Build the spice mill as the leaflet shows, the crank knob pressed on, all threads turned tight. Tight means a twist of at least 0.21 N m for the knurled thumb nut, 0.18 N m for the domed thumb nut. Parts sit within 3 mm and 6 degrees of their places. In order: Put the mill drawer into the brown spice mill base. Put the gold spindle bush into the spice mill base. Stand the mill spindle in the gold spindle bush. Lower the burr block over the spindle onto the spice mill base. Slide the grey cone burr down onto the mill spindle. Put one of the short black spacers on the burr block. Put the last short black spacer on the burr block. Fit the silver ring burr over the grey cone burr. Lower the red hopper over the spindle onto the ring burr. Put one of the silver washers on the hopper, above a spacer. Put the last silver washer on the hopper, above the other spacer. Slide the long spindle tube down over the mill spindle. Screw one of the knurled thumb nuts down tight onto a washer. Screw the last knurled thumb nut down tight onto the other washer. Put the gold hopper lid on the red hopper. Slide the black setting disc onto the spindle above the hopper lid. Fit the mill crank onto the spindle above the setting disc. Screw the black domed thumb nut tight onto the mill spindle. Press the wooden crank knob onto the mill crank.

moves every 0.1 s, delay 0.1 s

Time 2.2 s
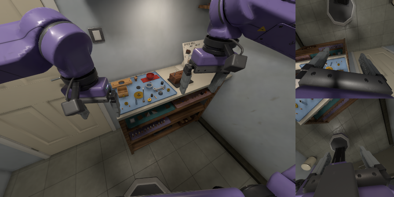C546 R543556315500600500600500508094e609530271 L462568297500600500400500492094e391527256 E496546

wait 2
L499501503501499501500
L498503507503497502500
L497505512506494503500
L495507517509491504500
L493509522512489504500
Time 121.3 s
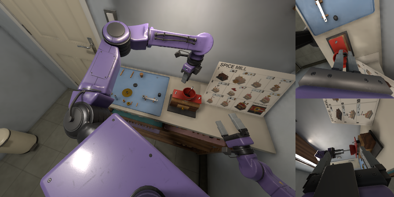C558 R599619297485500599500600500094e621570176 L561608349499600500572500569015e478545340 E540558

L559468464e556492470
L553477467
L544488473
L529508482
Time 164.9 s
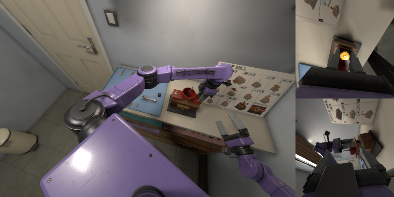C558 R599619297485500599500600500094e621570176 L584633335500600500495500400032e500583332 E540558

L499500500500425500500e501491502
L499500500500425500500
L499500500500425500500e499488503
L500499500500424500500
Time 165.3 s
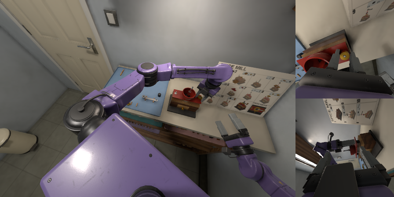C558 R599620297485500599500600500094e621570176 L584634335500600500574500433032e500580333 E540558

L500499500500425500500e501488501
L500499500500425500500
L500500500500425500500e501489500
L500500500500425500500
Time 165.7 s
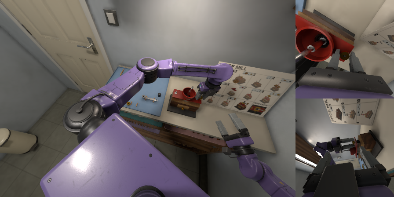C558 R599619297485500599500600500094e621570176 L584633335500600500599500515032e500575334 E540558

L500500500500425500500e501488500
L500500500499425500500
L500500500499425500500e501488499
L500499500500425500500
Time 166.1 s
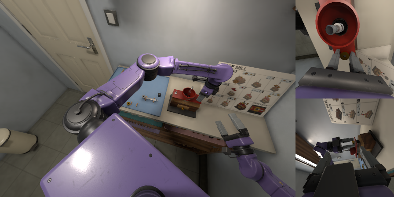C558 R599620297485500599500600500094e621570176 L584633335500600500551500586032e500570334 E540558

L499499500500425500500e502484498
L499499500500424500500
L499500500500424500500e502486497
L500500500500425500500
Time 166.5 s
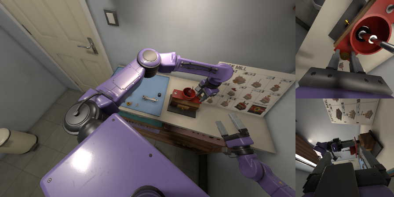C558 R599619297485500599500600500094e621570176 L584633335500600500465500594032e500564333 E540558

L500500500500425500500e503486495
L500500500500425500500
L500500500500425500500e504485493
L500499500500425500500
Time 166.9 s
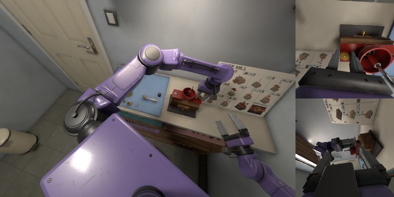C558 R599619297485500599500600500094e621570176 L583633335500600500405500531032e502559331 E540558

L500499500500433499467e503487494
L500499500500474499500
L500500500500522500500
L500500500500558500500e496513507
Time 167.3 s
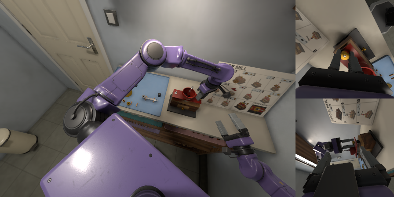C558 R599619297485500599500600500094e621570176 L584633335500600501409501459026e503555329 E540558

L500500500500572500500
L500500500500575500500e495520509
L500500500500575500500
L500500500499575500500
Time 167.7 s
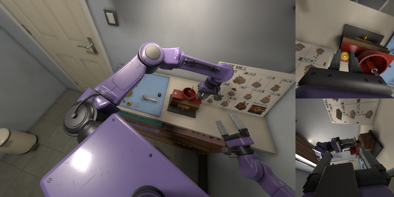C558 R599619297485500599500600500094e621570176 L584633335500600501405500531026e502559331 E540558

L500500500500576500500e499516504
L500500500500576500500
L500500500500576500500e499518503
L500500500500575500500
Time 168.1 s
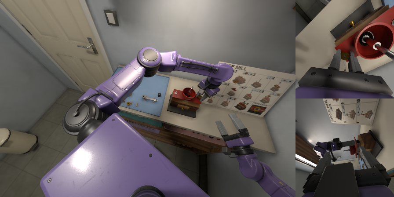C558 R599619297485500599500600500094e621570176 L584633335500600500465500593026e501565333 E540558

L500500500500575500500e499517502
L500500500500575500500
Re501500500 L500500500500575500500e499517501
L500500500500575500500
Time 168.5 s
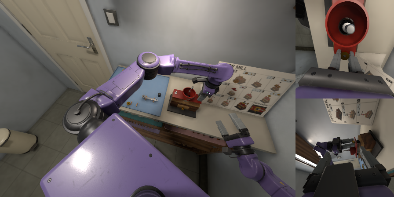C558 R599619297485500599500600500094e621570175 L584633335500600500550500586026e500570334 E540558

L500500500500576500500e498515500
L500500500500576500500
L500500500500576500500e499514499
L500500500500575500500
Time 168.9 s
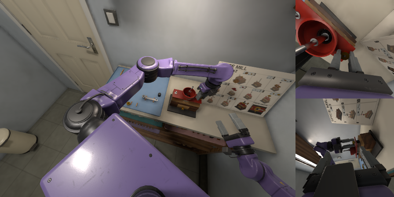C558 R599619297485500599500600500094e621570176 L584633335500600500599500515026e500574334 E540558

L500500500500575500500e500515498
L500500500500575500500
L500500500500576500500e500515497
L500500500500576500500
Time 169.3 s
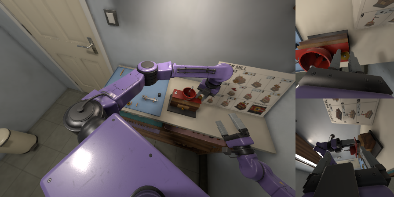C558 R599619297485500599500600500094e621570176 L584633335500600500566500425026e500580333 E540558

L500500500500575500500e500513497
L500500500500575500500
L500500500500571500500e500512497
L500500500500551500500
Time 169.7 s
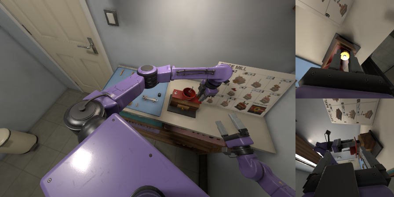C558 R599620297485500599500600500094e621570176 L584633335500600500494500400026e500583332 E540558

L500500500500527500500
hold
hold
hold
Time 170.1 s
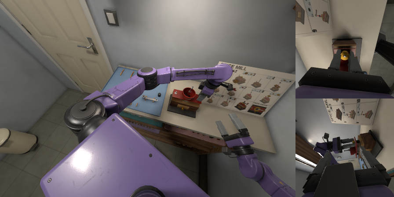C558 R599619297485500599500600500094e621570176 L584633335500600500451500413026e500585332 E540558

L500500500500475500510
L500500500500451500506e498493502
L500500500500431500500
L499500500500426500500e500492502
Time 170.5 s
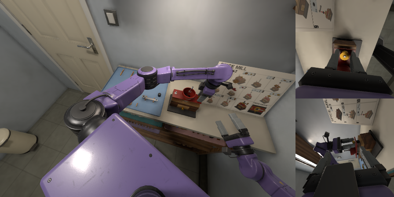C558 R599619297485500599500600500094e621570176 L584633335500600500473500404032e500584332 E540558

L499500500500425500500
L499500500500425500500e500491502
L500500500500425500500
L500500500500424500500e500488502
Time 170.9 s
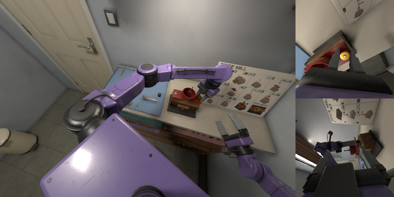C558 R599620297485500599500600500094e621570176 L584634335500600500565500424032e500580333 E540558

L500500501500424500500
L500499500500425500500e501489501
L500499500500425500500
L500500500500425500500e499487501
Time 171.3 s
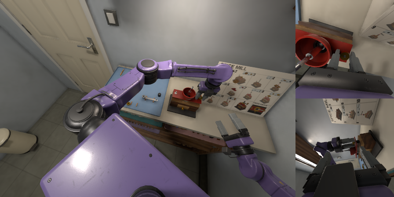C558 R599619297485500599500600500094e621570176 L584634335500600500600500492032e500576334 E540558

L499500500500424500500e500487501
L499500500500425500500
L500499500500425500500e502485499
L500499500500425500500e503485498
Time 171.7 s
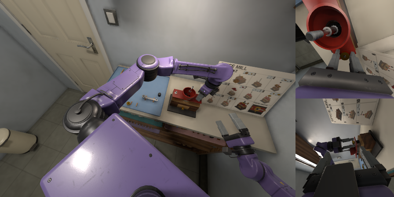C558 R599619297485500599500600500094e621570176 L583633335500600500569500573032e500571334 E540558

L500500500500424500500
L500500500500424500500e501487498
L500499500500425500500
L500499500499425500500e502486497
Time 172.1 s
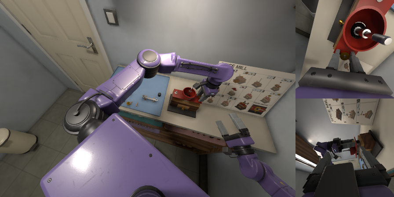C558 R599619297485500599500600500094e621570175 L584633335500600500486500599032e500566333 E540558

L500500500500425500500
L500500500500425500500e503485495
L500500500500425500500
L499499500500425499500e503486496
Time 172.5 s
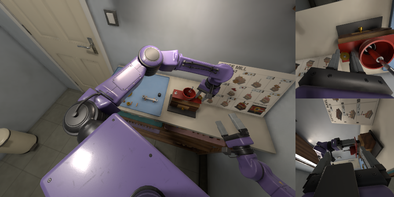C558 R599620297485500599500600500094e621570176 L584634335500600500415500552032e502561331 E540558

L500499500500424499500
L499500500500433500468
L500500500500474500500e502495497
L500500500500522500500
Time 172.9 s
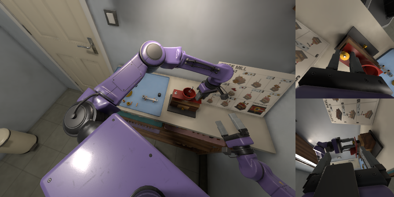C558 R599619297485500599500600500094e621570176 L584634335500600500405500468026e503556329 E540558

L500500500500558500500e495516508
L500500500500572500500
L500500500500575500500
L500500500500575500500e496516506
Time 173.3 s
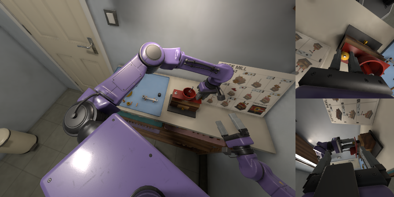C558 R599619297485500599500600500094e621570176 L584634335500600500400500510025e502559331 E540558

L500500500500575500500
L500500500500575500500e497518505
L500500500500575500500
L500500500500575500500e499517503
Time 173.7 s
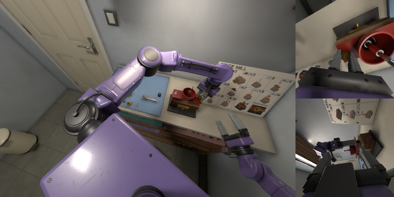C558 R599619297485500599500600500094e621570176 L584634335500600500445500583025e501564333 E540558

L500500500500576500500e498518503
L500500500500576500500
L500500500500576500500e498516501
L500500500500575500500
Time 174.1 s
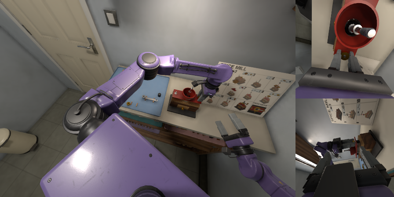C558 R599620297485500599500600500094e621570176 L584634335500600500530500595025e500570334 E540558

L500500500500575500500e499514500
L500500500500575500500e501515499
L500500500500575500500
L500500500500576500500e501515498
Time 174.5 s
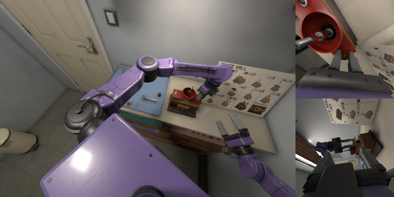C558 R599619297485500599500600500094e621570176 L584634335500600500593500537025e500574334 E540558

L500500500500576500500
L500500500500576500500e500514498
L500500500500575500500
L500500500500575500500e499512498
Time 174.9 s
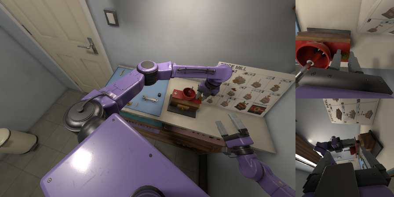C558 R599620297485500599500600500094e621570176 L584634335500600500587500450025e500579333 E540558

L500500500500575500500
L500500500500576500500e500513497
L500500500500576500500
L500500500500571500500e501513496
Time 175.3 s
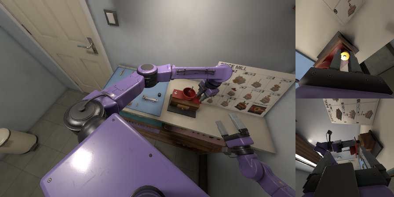C558 R599619297485500599500600500094e621570176 L584634335500600500516500401025e500582333 E540558

L500500500500551500500
hold
hold
hold
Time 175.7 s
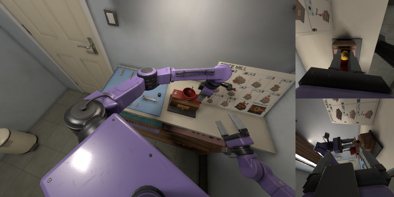C558 R599619297485500599500600500094e621570176 L584634335500600500452500412025e500586332 E540558

hold
L500500500500477500510
L500500500500453500508e499493502
L500499500500435500500
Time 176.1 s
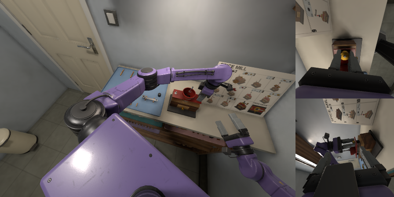C558 R599619297485500599500600500094e621570176 L584634335500600500456500410029e500586332 E540558

L500499500500430500500e499492502
L499499500500429500500
L499500500500428500500e499490503
L500500500500428500500
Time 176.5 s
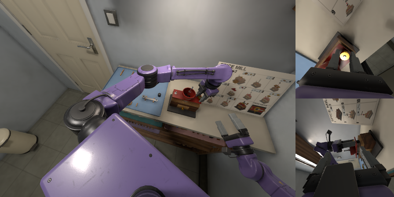C558 R599620297485500599500600500094e621570176 L584634335500600500532500405033e500582332 E540558

L500500500500428500500e499489502
L500499500500428500500
L500499500500428500500e500490501
L500500500500429500500
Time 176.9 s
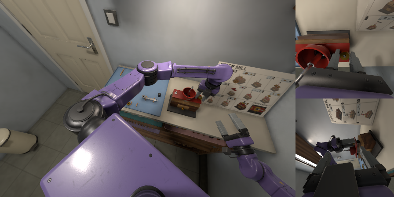C558 R599619297485500599500600500094e621570176 L584634335500600500596500472033e500577334 E540558

L500500500500429500500e502491500
Re500502499 L499500500500429500500
L500500500500428500500
L499500500500428500500
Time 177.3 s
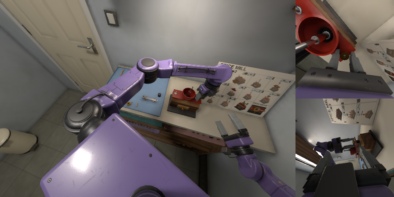C558 R599620297485500599500600500094e621570176 L584634335500600500590500544033e500575334 E540558

L500499500500428500500e502484499
L500499500500429500500
L500500500499429500500e503487498
L500500500499429500500e502487498
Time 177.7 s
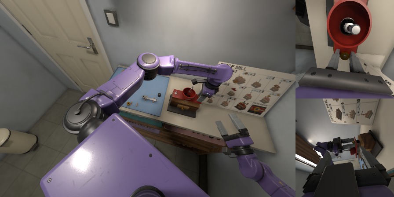C558 R599620297485500599500600500094e621570176 L584634335500600500527500596033e500569334 E540558

L500500500500428500500
L500499500500428500500e502485497
L500499500500428500500
L499500500500429500500e501488497
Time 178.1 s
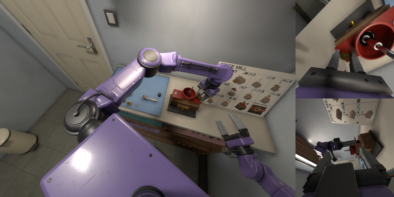C558 R599619297485500599500600500094e621570176 L584634335500600500445500584033e501564332 E540558

L499500500500429500500
L500500500500429500500e502487495
L500500500500436500467
L500500500500475500500
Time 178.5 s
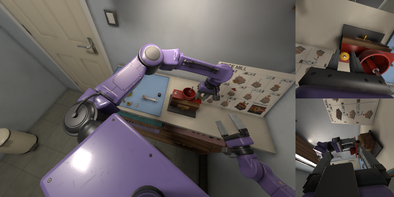C558 R599619297485500599500600500094e621570176 L584634335500600500401500515033e502559331 E540558

L500500500500521500500e499505502
L500500500500556500500
L500500500500569500500e495518507
L500500500500573500500
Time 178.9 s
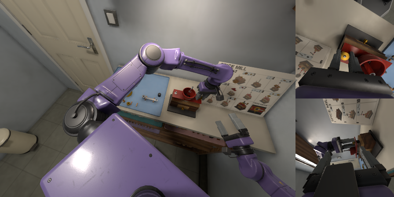C558 R599619297485500599500600500094e621570176 L584634335500600500403500525027e502560331 E540558

L500500500500573500500
L500500500500573500500e497515504
L500500500500572500500
L500500500500572500500e499517503
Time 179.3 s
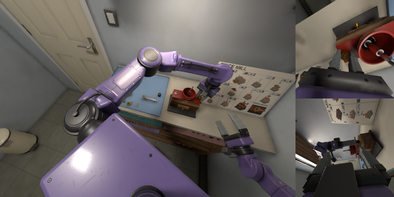C558 R599619297485500599500600500094e621570176 L584634335500600500446500584027e501564333 E540558

L500500500500572500500
L500500500500573500500e499517502
L500500500500573500500
L500500500500573500500e500516500
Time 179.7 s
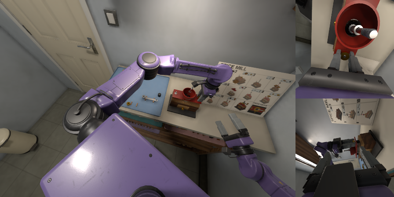C558 R599619297485500599500600500094e621570176 L584634335500600500529500596027e500569333 E540558

L500500500500572500500
L500500500500572500500e501515499
L500500500500572500500
L500500500500573500500e500515499
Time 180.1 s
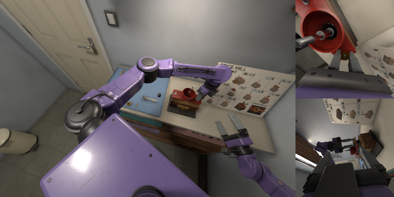C558 R599620297485500599500600500094e621571176 L584635335500600500591500541027e500575334 E540558

L500500500500573500500
L500500500500574500500e500514498
L500500500500573500500
L500500500500573500500e499512498
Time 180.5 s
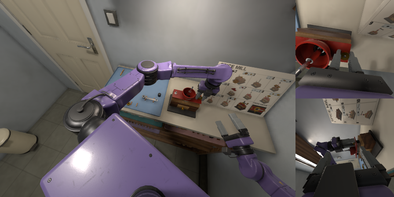C558 R599620297485500599500600500094e621570176 L584634335500600500591500458025e500579333 E540558

L499500500500569500500
L499500499500550500500
L499500500500527500500
hold
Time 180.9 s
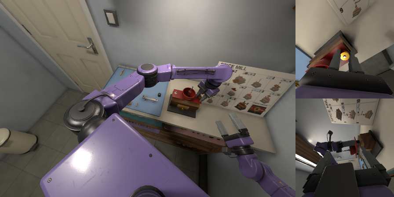C558 R599619297485500599500600500094e621570176 L584634335500600500535500406027e500582333 E540558

hold
hold
L500500500500513500500e500507498
L500500500500525500500
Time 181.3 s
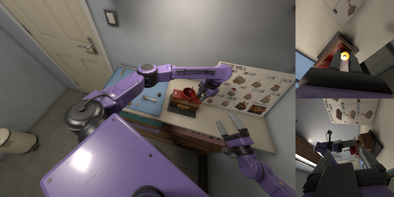C558 R599619297485500599500600500094e621570176 L584634335500600500527500404026e500582333 E540558

L500500500500524500500
L500500500500514500500
hold
hold
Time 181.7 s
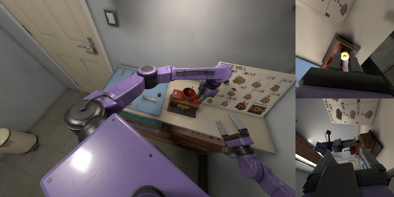C558 R599619297485500599500600500094e621570176 L584634335500600500505500400025e500584332 E540558

hold
L499500500500502500510
L499500500500501500506
L500500500500501500500
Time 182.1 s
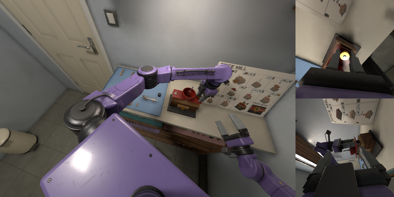C558 R599619297485500599500600500094e621570176 L583634335500600500503500400035e500584332 E540558

L500500500
L500499500500499500500
L500493500500493500500
L500485500500484500500
